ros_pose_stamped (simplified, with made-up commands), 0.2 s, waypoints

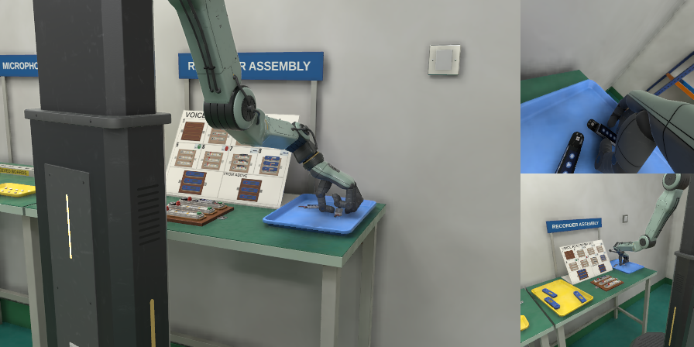R 647 -47 0, 2 -4 -100, 44 -90 5, 14, tips 22 33 128, 23 80 130, 8 52 89, -13 48 80. Base. Camera -623 -744 399, 77 60 -19, 62 -79 1
pose: {position: {x: 0.6466, y: -0.0466, z: 0.0001}, orientation: {x: 0.974, y: 0.225, z: 0.007, w: 0.023}}
gripper: {position: 0.0139}
thumb: {thumb_x: 0.0218, thumb_y: 0.0330, thumb_z: 0.1279}
index: {index_x: 0.0231, index_y: 0.0799, index_z: 0.1304}
middle: {middle_x: 0.0082, middle_y: 0.0522, middle_z: 0.0894}
ring: {ring_x: -0.0132, ring_y: 0.0483, ring_z: 0.0797}
base: {forward: 0.0000, left: 0.0000, turn_left: 0.000}

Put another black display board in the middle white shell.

pose: {position: {x: 0.6462, y: -0.0469, z: -0.0016}, orientation: {x: 0.974, y: 0.225, z: 0.006, w: 0.023}}
gripper: {position: 0.0079}
thumb: {thumb_x: 0.0218, thumb_y: 0.0370, thumb_z: 0.1289}
index: {index_x: 0.0231, index_y: 0.0749, index_z: 0.1304}
middle: {middle_x: 0.0082, middle_y: 0.0522, middle_z: 0.0896}
ring: {ring_x: -0.0132, ring_y: 0.0484, ring_z: 0.0799}
